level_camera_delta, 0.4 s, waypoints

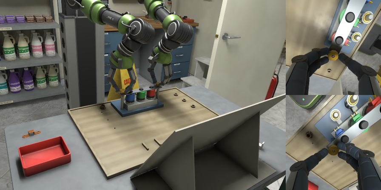R -52 403 837, 6 100 0, 100 -6 -6, 20, tips 0 -20 145, 12 17 146, -12 17 146. L 96 402 925, 0 100 0, -75 0 66, 20, tips 0 20 145, 12 -17 146, -12 -17 146. Base. Camera 523, 3 45 89, 100 -7 0

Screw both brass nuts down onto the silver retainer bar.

R500499501499400500506t500498499i500504500m500504500 L500500501500391500507t500502500i500496500m500495500 B500500500
